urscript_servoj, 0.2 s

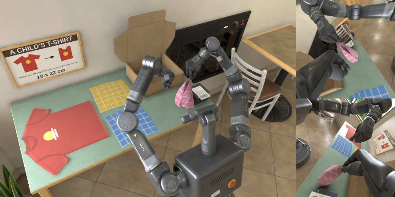R joints 133 40 -65 68 123 -107 -36, 528 -217 271, -1 -1 -100, 10 100 -1, 0, tips 15 42 126, 16 54 126, 6 45 63, -10 43 56, -22 41 51. L joints 134 11 -67 61 117 -91 -21, 531 -43 270, 0 0 -100, -8 100 0, 0, tips 10 -44 122, 21 -47 124, 6 -44 69, -10 -41 61, -21 -40 56. Torso joints 90. Base. Camera -236 574 1157, 59 -38 -71, -51 -86 4
servoj([2.3245, 0.7043, -1.1403, 1.1799, 2.1491, -1.8662, -0.6242]) # right
rq_move(255) # right
set_thumb([0.015, 0.042, 0.126]) # right
set_index([0.016, 0.054, 0.126]) # right
set_middle([0.006, 0.045, 0.063]) # right
set_ring([-0.010, 0.043, 0.056]) # right
set_little([-0.022, 0.041, 0.051]) # right
servoj([2.3452, 0.1855, -1.1719, 1.0722, 2.0400, -1.5834, -0.3615]) # left
rq_move(255) # left
set_thumb([0.010, -0.044, 0.122]) # left
set_index([0.021, -0.047, 0.124]) # left
set_middle([0.006, -0.044, 0.069]) # left
set_ring([-0.010, -0.041, 0.061]) # left
set_little([-0.021, -0.040, 0.056]) # left
set_torso([0.090])
set_base([0.000, 0.000, 0.0000])

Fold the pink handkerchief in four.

set_thumb([0.018, 0.067, 0.116]) # right
set_index([0.021, 0.028, 0.115]) # right
set_little([-0.021, 0.041, 0.051]) # right
rq_move(254) # left
set_thumb([0.011, -0.043, 0.123]) # left
set_index([0.021, -0.050, 0.126]) # left
set_middle([0.006, -0.044, 0.071]) # left
set_little([-0.021, -0.040, 0.055]) # left
